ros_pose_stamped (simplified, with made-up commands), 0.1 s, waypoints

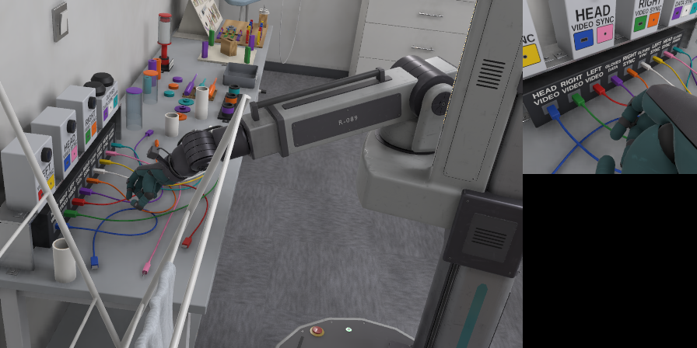R 620 312 121, 34 45 -83, 71 -70 -9, 5, tips 17 30 104, 18 66 105, 6 36 87, -9 31 78, -19 32 70. Base. Camera 51 1366 874, 22 -85 -48, -95 -30 10
pose: {position: {x: 0.6198, y: 0.3120, z: 0.1207}, orientation: {x: -0.886, y: -0.359, z: -0.252, w: 0.152}}
gripper: {position: 0.0054}
thumb: {thumb_x: 0.0175, thumb_y: 0.0303, thumb_z: 0.1041}
index: {index_x: 0.0182, index_y: 0.0656, index_z: 0.1048}
middle: {middle_x: 0.0064, middle_y: 0.0359, middle_z: 0.0870}
ring: {ring_x: -0.0085, ring_y: 0.0314, ring_z: 0.0777}
little: {little_x: -0.0185, little_y: 0.0318, little_z: 0.0703}
base: {forward: 0.0000, left: 0.0000, turn_left: 0.000}

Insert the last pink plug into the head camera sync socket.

pose: {position: {x: 0.6158, y: 0.3116, z: 0.1189}, orientation: {x: -0.869, y: -0.398, z: -0.247, w: 0.160}}
gripper: {position: 0.0052}
thumb: {thumb_x: 0.0175, thumb_y: 0.0302, thumb_z: 0.1030}
index: {index_x: 0.0182, index_y: 0.0658, index_z: 0.1049}
middle: {middle_x: 0.0063, middle_y: 0.0360, middle_z: 0.0872}
ring: {ring_x: -0.0086, ring_y: 0.0311, ring_z: 0.0777}
little: {little_x: -0.0181, little_y: 0.0329, little_z: 0.0706}
base: {forward: 0.0000, left: 0.0001, turn_left: 0.000}
